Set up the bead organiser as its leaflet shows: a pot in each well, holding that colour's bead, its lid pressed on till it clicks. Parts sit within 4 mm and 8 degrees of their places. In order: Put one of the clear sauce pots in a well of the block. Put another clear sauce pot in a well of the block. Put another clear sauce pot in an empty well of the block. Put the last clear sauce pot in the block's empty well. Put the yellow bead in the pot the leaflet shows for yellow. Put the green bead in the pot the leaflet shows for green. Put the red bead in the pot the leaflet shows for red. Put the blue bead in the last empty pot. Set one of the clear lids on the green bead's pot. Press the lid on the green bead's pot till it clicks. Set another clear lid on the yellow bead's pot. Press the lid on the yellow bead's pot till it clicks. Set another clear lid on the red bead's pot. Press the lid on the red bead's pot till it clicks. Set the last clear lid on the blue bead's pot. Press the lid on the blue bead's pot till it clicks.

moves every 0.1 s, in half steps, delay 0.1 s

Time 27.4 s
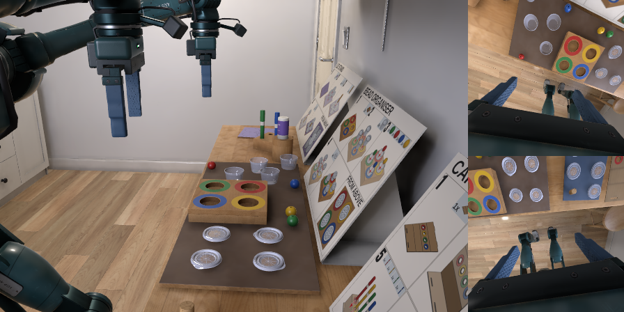C519 R459541402500600499505499400110e434497333 L484545499501600501505501400110e422505540

hold
B505502497
B517506490
B532510482
B544514475
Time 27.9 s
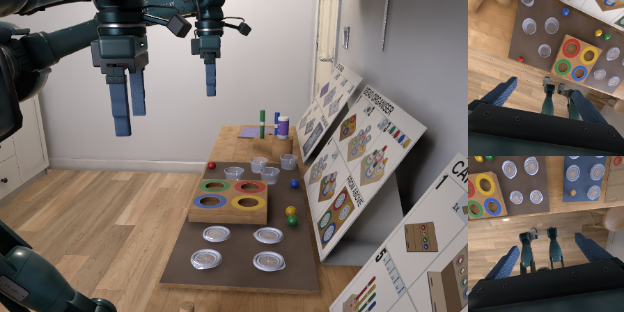C519 R463541402500600499503499400110e436497333 L489545499501600501503501400110e426505541

B550515471
B549515472
B540513477
B526509485
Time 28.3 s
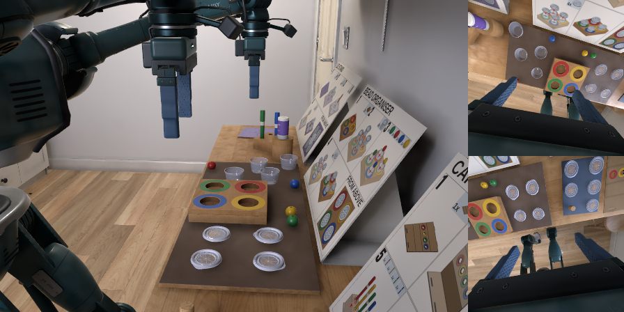C519 R481541401500600499495499400110e447497334 L516546495501600501495501400110e454505542

hold
hold
R495498497 L496500500500500500460 B500500500
R492500485 L503514508500498500460
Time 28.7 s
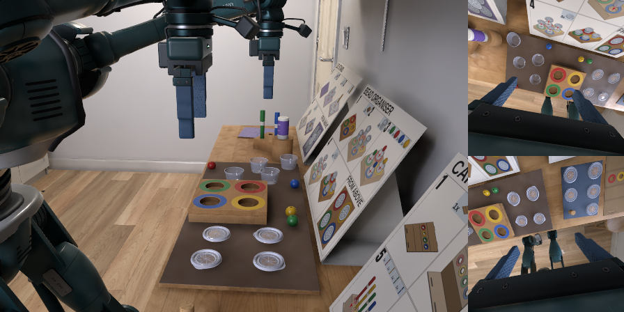C519 R484541400500600499493499400110e451497334 L520545494501600501493501400110e464505542

R489506469501500498500 L510534519499496502460
R474510446 L507556522497494501468
R463514429 L504576522498492499500
R459526415 L507598522500488500500
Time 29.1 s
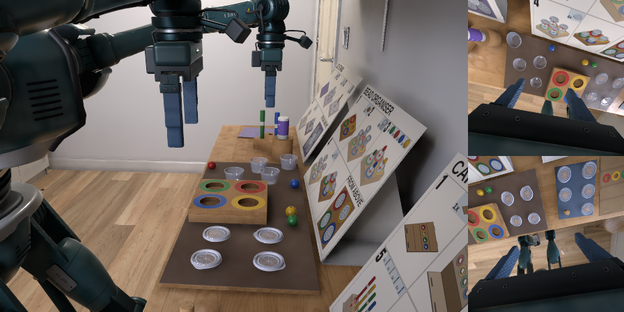C519 R480543390501600500493500400110e444501325 L522557498500600500497500400073e463511545

R455538409 L508612520500484500500
R453546408e414544439 L505614516500484500500
R456552412e409546446 L505610516500484500500
R460556413e407552454 L503600515500486500500
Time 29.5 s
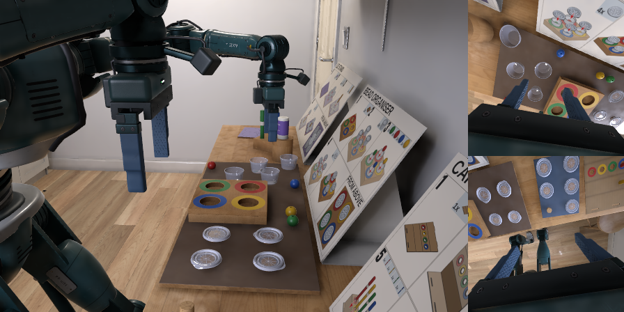C519 R472551372501600500493500400110e431508314 L524578502500600500507500400068e463518547

R460562416e408550465 L503586511501490498500
R464560427 L503562508501494498500
R470552441 L501540503
R479538458 L501520503
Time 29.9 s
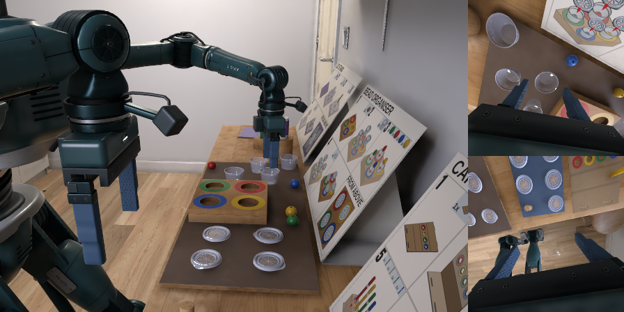C519 R464563356501600500493500400110e411519305 L524594504500600500514500401068e464525547

R487526473
R495514488
hold
R500500500
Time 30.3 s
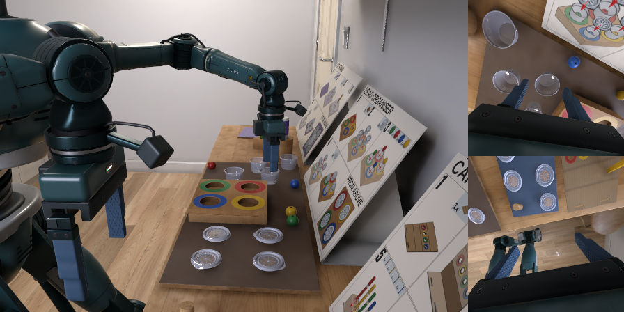C519 R461568351501600500493500400110e403523304 L524596504500600500514500401068e464526547

hold
L501502498
L500512496
L498524495499500502492
L497528496e505506494
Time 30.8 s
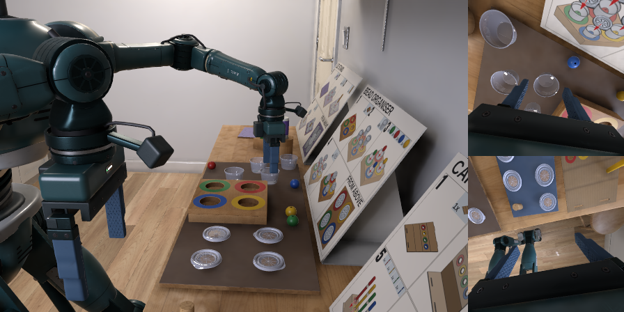C519 R461568351500600500493500400110e403523304 L524597503500600500514500401068e464526547

L498524499e505500496
L500514500e501502498
hold
hold
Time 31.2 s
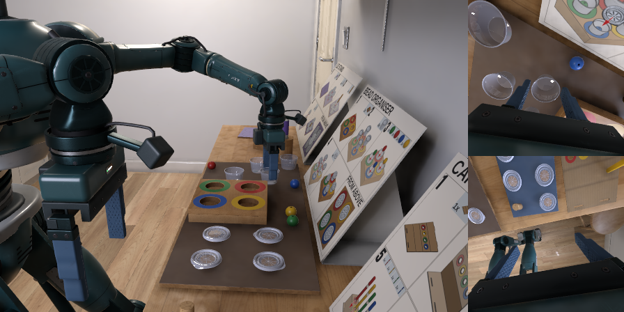C519 R461568351500600500493500400110e403523304 L524602503500600500514500401060e465527546

L500500500501500498488
L500500500
L500500500500500500500
L500500500499500502496
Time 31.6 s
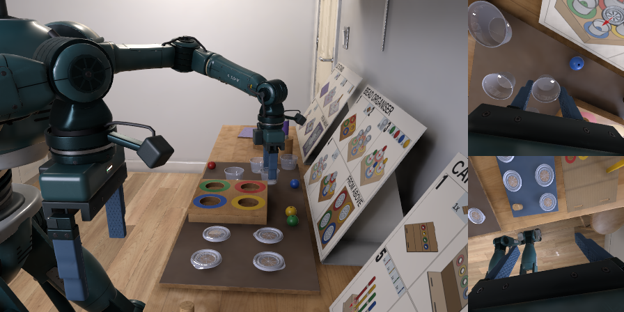C519 R461568351500600500493500400110e403523304 L524602503500600500514500401050e465528546

hold
hold
L500500500501500498496
L500500500501500498509
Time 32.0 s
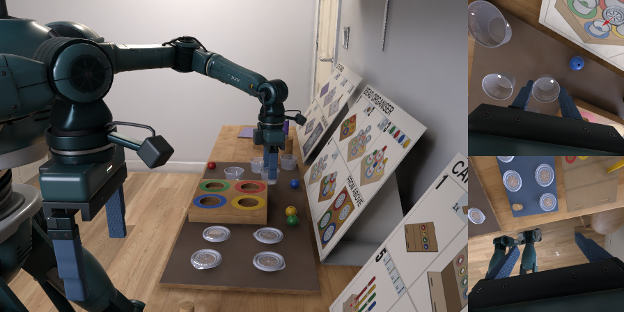C519 R461568351500600500493500400110e403523304 L524602503500600500514500401049e465528546

hold
L500500500499500502490
L500500500499500502509
L500500500500500500490
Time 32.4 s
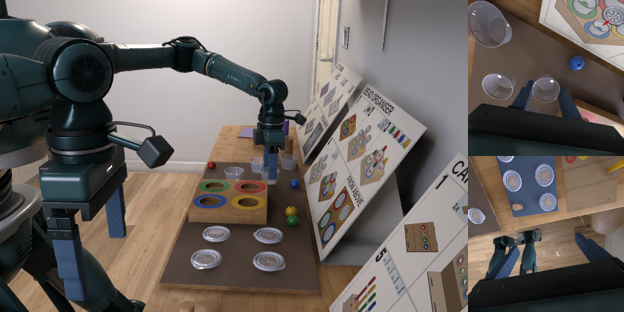C519 R461568351500600500493500400110e403523304 L524602503500600500514500401048e465528546

hold
hold
hold
L498484499
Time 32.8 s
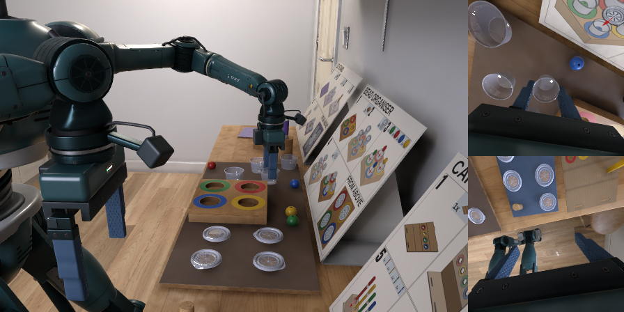C519 R461568351500600500493500400110e403523304 L524602503500600500514500401046e465528546

L497466494
L487452477
L478450457
L465458434
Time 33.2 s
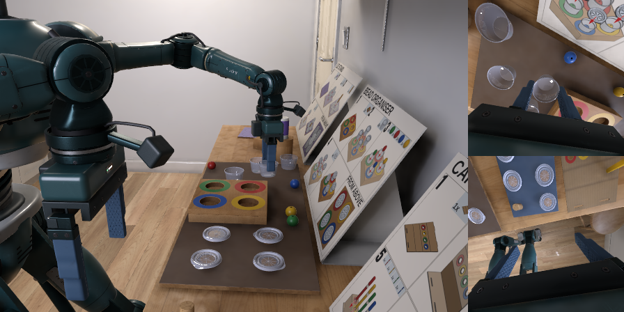C519 R461568351500600500493500400110e403523304 L522594500500600500514500401046e464525547

L455470418
L455488418
L462500430
L473510452
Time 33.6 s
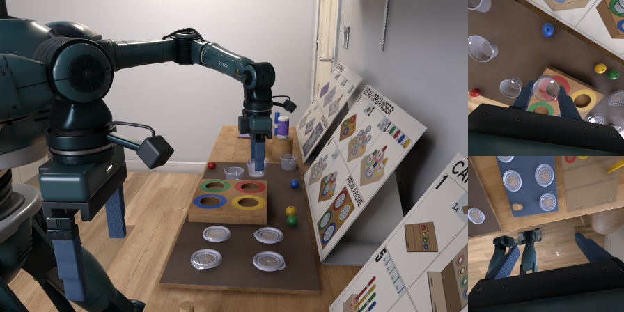C519 R461568351500600500493500400110e403523304 L514589484500600500514500401046e467522543

L483512468
L492508485
L498504495
hold
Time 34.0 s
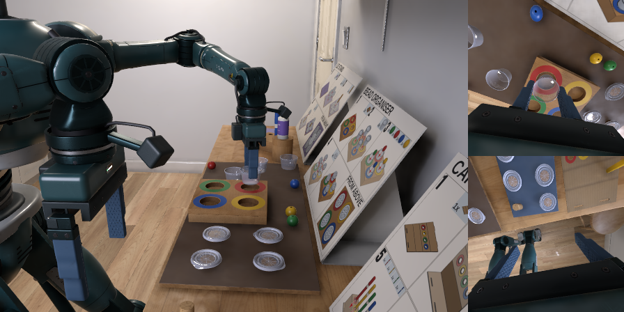C519 R461568351500600500493500400110e403523304 L511591478500600500514500401046e469523540

L500500500
L500502500
L499512502
L499524502e501504498
L500528500e502502496
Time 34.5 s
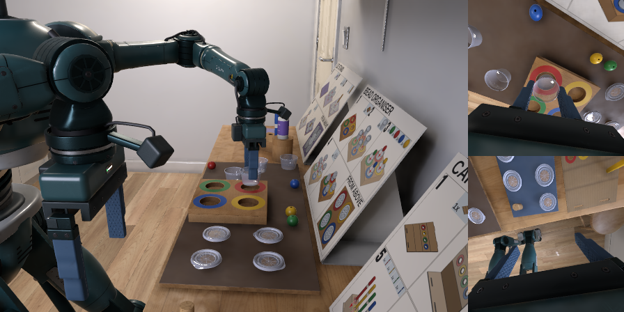C519 R461568351500600500493500400110e403523304 L510592478500600500514500401046e469524540

Re500498500 L500524500500500500515e503506495
L500514500
L500504500
hold
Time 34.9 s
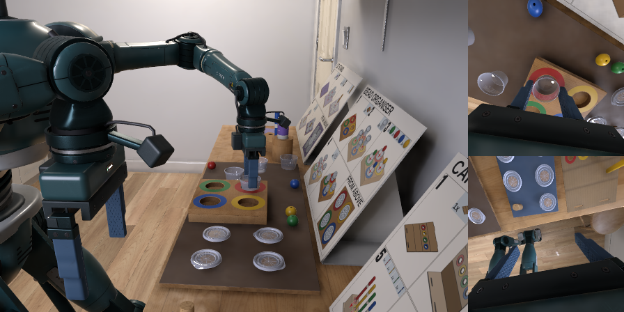C519 R461568351501600500493500400110e403523304 L510597478500600500514500401055e470525539

hold
hold
L499482502
L503468508500500500507
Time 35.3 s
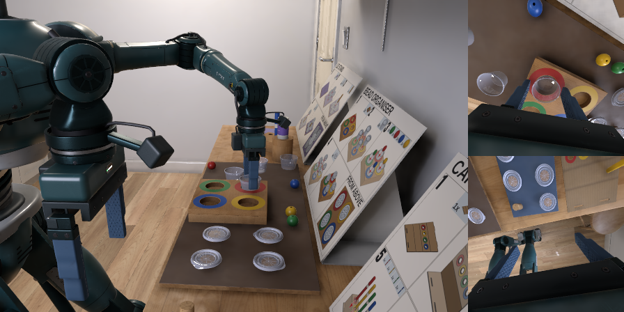C519 R461568351500600500493500400110e403523304 L510597478500600500514500401061e470525539

L507470538500498500500
L514482573500496500500
L517492597500494500500
L519498609500492500500
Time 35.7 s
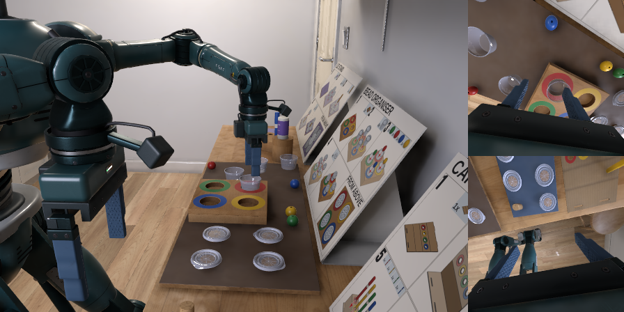C519 R461568351500600500493500400110e403523304 L512591488500600500516500401068e466523545

L520506612500490500500
L519512609500490500500
L517516597
L515518583502496501500e476504519
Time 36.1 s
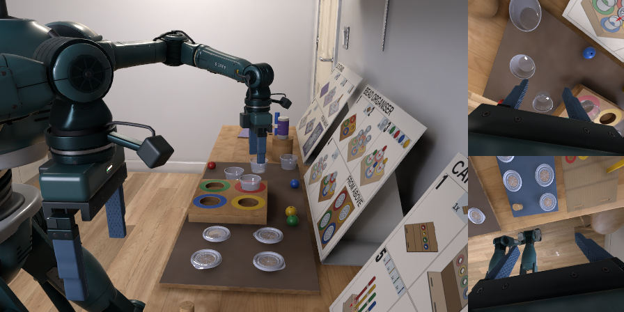C519 R461568351500600500493500400110e403523304 L516593512500600499522499402068e456524555

L511516560502496501500e488502510
L506514539e493498505
L503508520e493500505
hold
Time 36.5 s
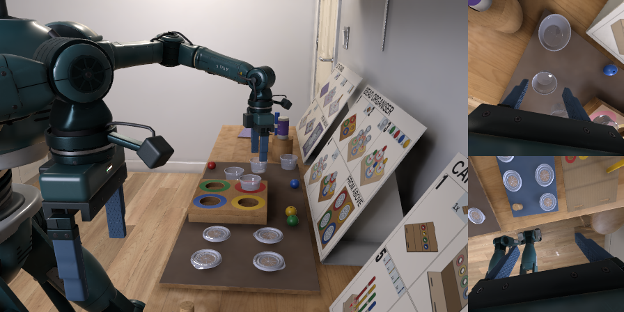C519 R461568351500600500493500400110e403523304 L518596524499600500524500403068e453525557

hold
hold
L501514498
L500526500501500498492
L499528502
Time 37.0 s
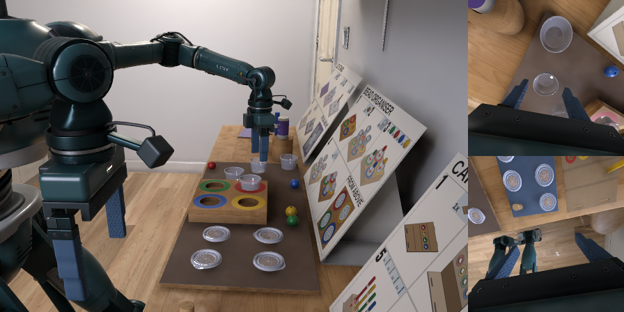C519 R461568351500600500493500400110e403523304 L518597524500600500524500403068e453526557

L499522502
L500512500
hold
hold
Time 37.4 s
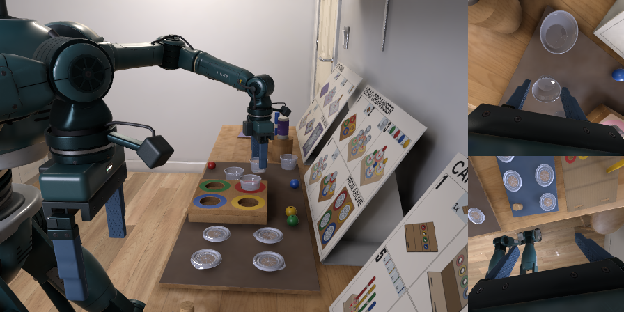C519 R461568351500600500493500400110e403523304 L518602524500600500524500403060e453527557

L500500500500500500490
hold
hold
hold
L500500500500500500497
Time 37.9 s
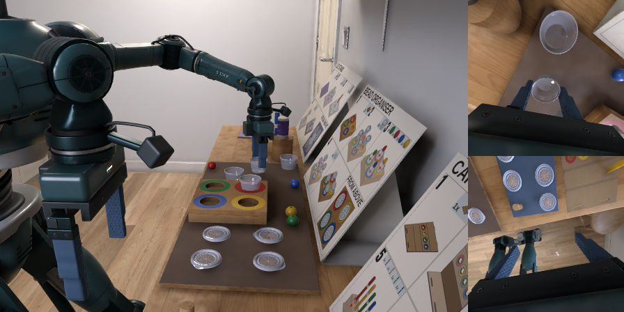C519 R461568351500600500493500400110e403523304 L518602524500600500524500403051e453527557

hold
L500500500500500500490
hold
hold
L500500500500500500521
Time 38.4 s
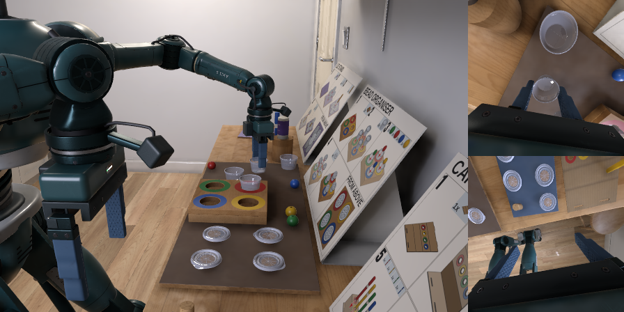C519 R461568351500600500493500400110e403523304 L518602524500600500524500403047e453527557

hold
hold
hold
hold
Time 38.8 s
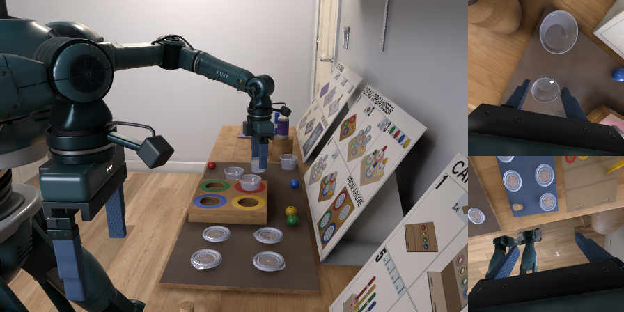C519 R461568351500600500493500400110e403523304 L518602524500600500524500403066e453527557

hold
L500494500
L500482500
L500474500
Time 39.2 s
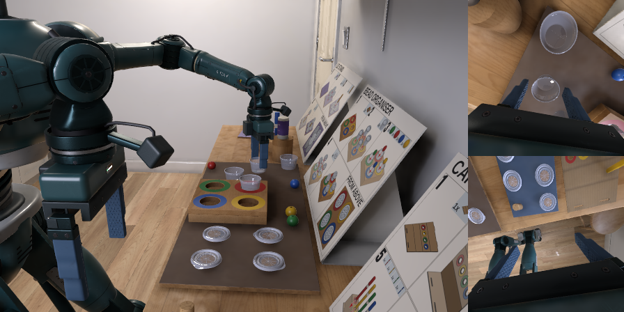C519 R461568351500600500493500400110e403523304 L518601524500600500524500403068e453527557

L498474499
L500480500
hold
L500498500
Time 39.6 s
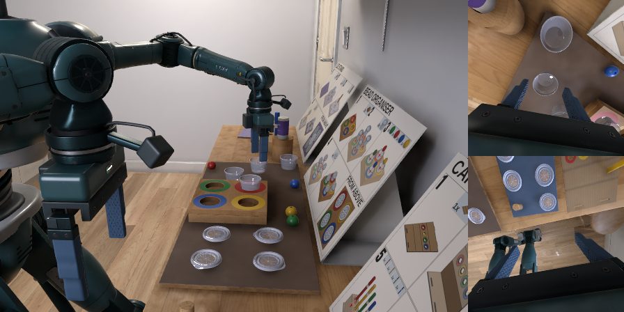C519 R461568351500600500493500400110e403523304 L518596524500600500524500403068e452526558

hold
hold
L500514500
L500526500499500502492
L499528502
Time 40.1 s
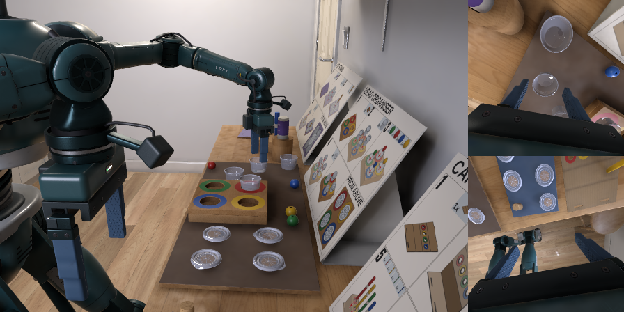C519 R461568351500600500493500400110e403523304 L518598524500600500524500403068e452526558

L499522502
L500514500
hold
L500500500
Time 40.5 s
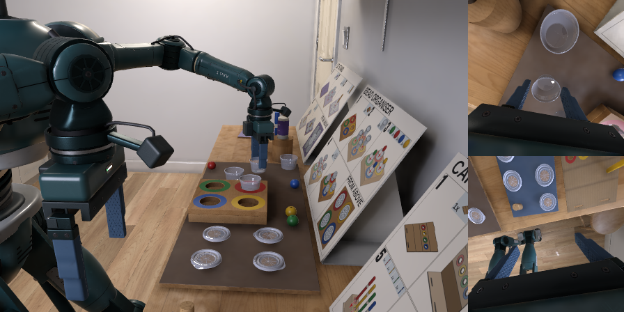C519 R461568351500600500493500400110e403523304 L518602524499600500524500403060e453527557

L500498500501500498490
hold
L500500500
hold
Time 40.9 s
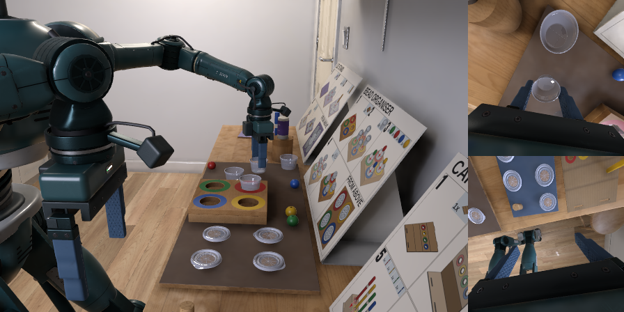C519 R461568351500600500493500400110e403523304 L518602524500600500524500403051e453527557

L500500500500500500497
hold
L500500500500500500490
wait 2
L500500500500500500503
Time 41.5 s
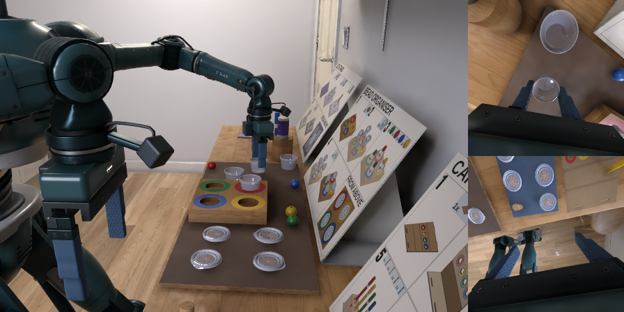C519 R461568351500600500493500400110e403523304 L518602524500600500524500403047e453527557

hold
hold
hold
hold
L500480500
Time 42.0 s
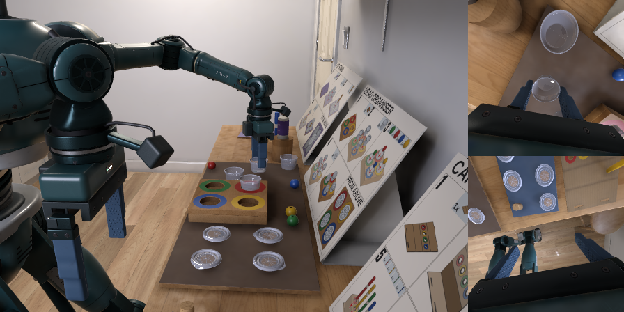C519 R461568351500600500493500400110e403523304 L518602524500600500524500403050e453527557

L495458493
L477446466499500502497
L457448435499500502509
L441460410e501480498
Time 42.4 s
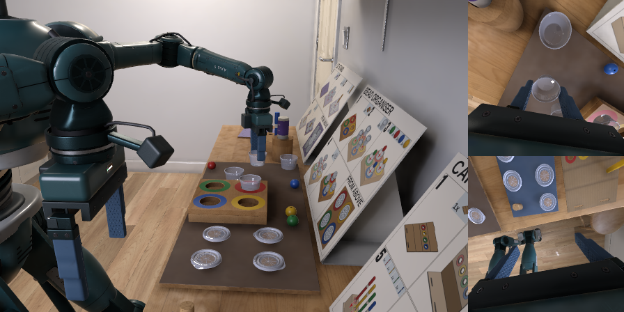C519 R461568351500600500493500400110e403523304 L516594521500600500524500403051e452525558

L433476399e508482493
L429488395e520490483
L429496395e528494476
L433504399
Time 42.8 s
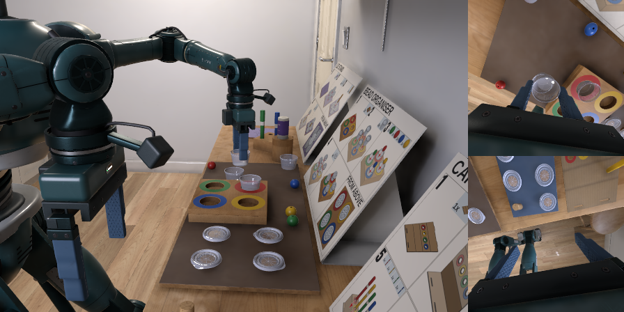C519 R461568351500600500493500400110e403523304 L503588501500600500524500403051e453522557

L441510410
L457514435
L472514458
L487508482
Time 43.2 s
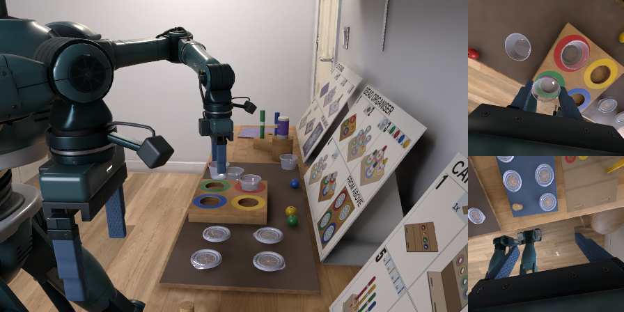C519 R461568351500600500493500400110e403523304 L491590482500600500524500403051e460522550

L497502494500500500500
L500500500
hold
L500502500
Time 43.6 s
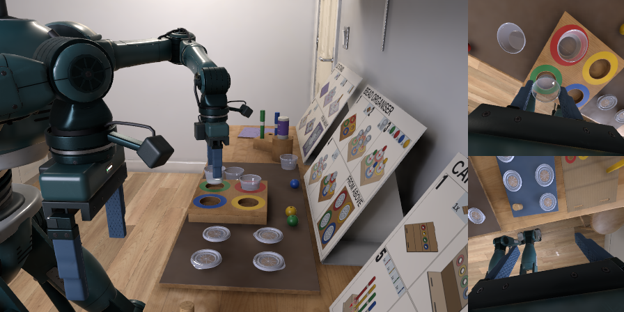C519 R461568351500600500493500400110e403523304 L489591480500600500524500403051e462522549

L500512500
L500524500
L502528501
L502524501500500500510
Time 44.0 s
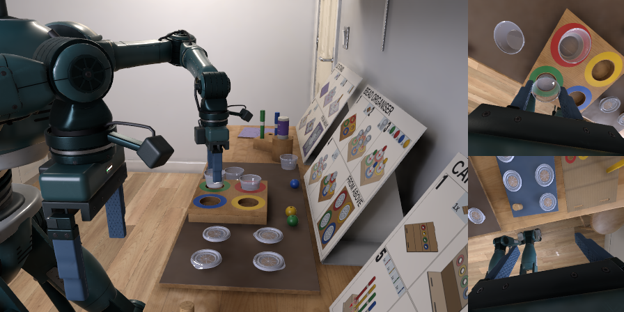C519 R461568351500600500493500400110e403523304 L489594480500600500524500403051e462524549

L501514498
hold
L500500500
hold
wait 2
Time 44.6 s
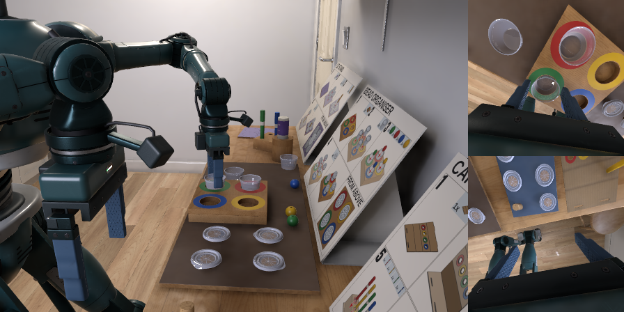C519 R461568351500600500493500400110e403523304 L489597479500600500524500403061e462525548

L503482504
L507464513500500500507
L522468545
L538488579e460490538
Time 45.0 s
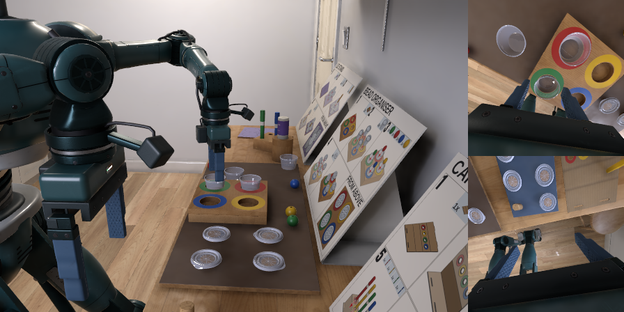C519 R461568351500600500493500400110e403523304 L490592481500600500524500403067e461524550

L547506595
L544518588
L531524566
L519522541
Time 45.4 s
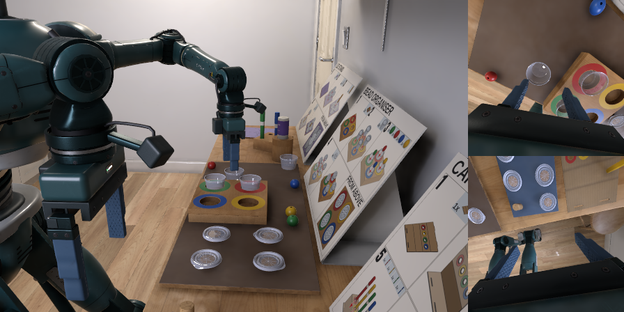C519 R461568351500600500493500400110e403523304 L499594500500600500524500403068e453523557

L510512519
hold
hold
hold
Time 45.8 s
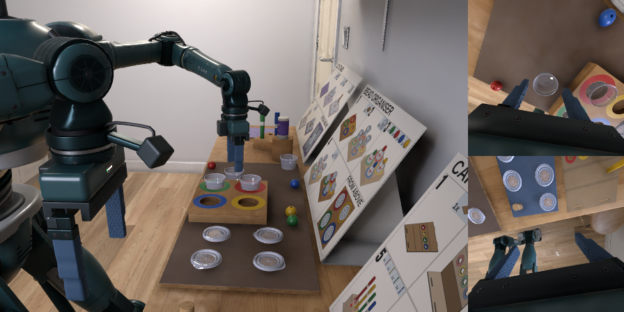C519 R461568351500600500493500400110e403523304 L501596504500600500524500403068e451525559

L500500500
L500504500
L500514500
L499524502500500500492
L499526502
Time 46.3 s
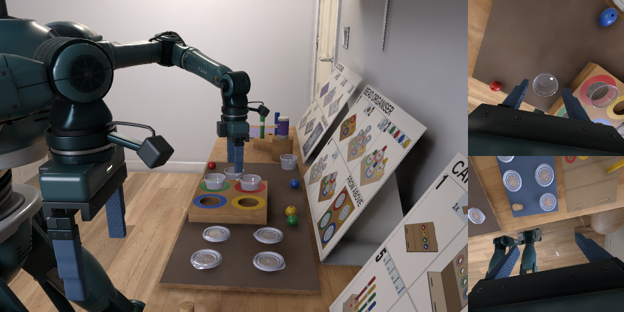C519 R461568351500600500493500400110e403523304 L501597504500600500524500403068e451525558

L500522500
L498514499
hold
hold
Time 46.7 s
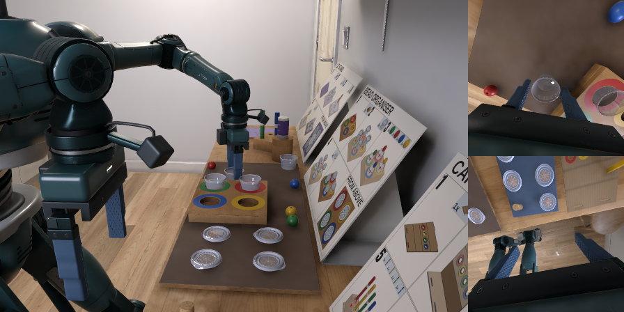C519 R461568351500600500493500400110e403523304 L501602504500600500524500403060e452527558

L502500501500500500490
hold
L500500500
hold
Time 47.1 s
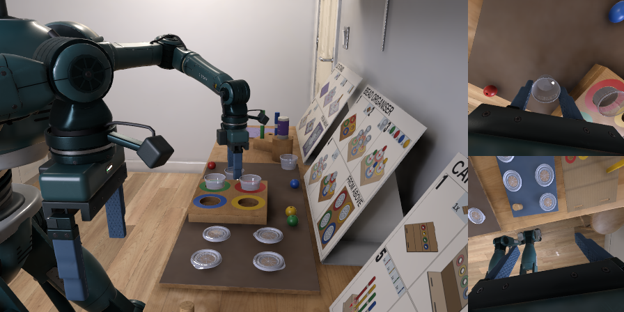C519 R461568351500600500493500400110e403523304 L501602504500600500524500403050e452527558

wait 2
L500482500
L499464497
L496444487
L490434468
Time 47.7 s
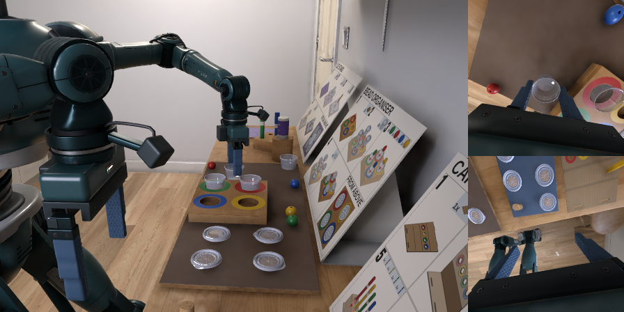C519 R461568351500600500493500400110e403523304 L501598504500600500524500403050e451526559

L482438439e525472479
L475454415e542474463
L470472398e553482451
L467486395e555484443
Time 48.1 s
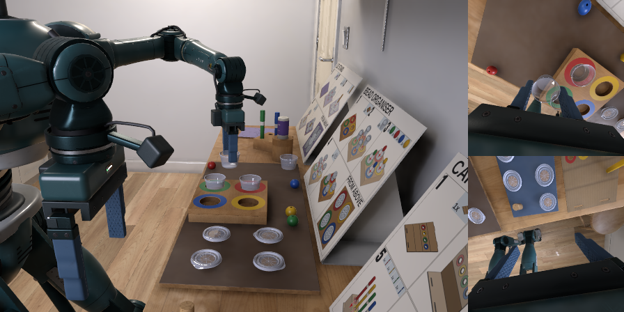C519 R461568351500600500493500400110e403523304 L497586492500600500524500403050e456521555

L467498395e558492433
L471506397e557496426
L473518409e549508433
L477528427e538514441
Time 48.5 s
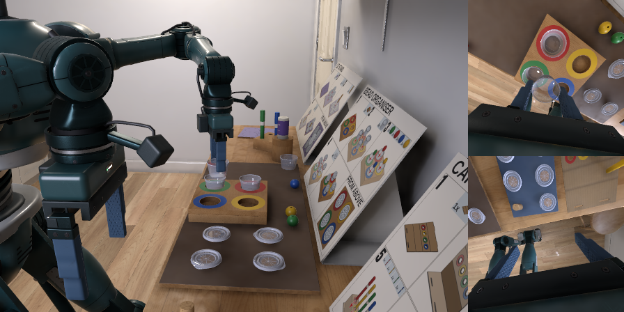C519 R461568351501600500493500400110e403523304 L490584469500600500524500403050e468518541

L487530452
L494526477
L497516492
hold
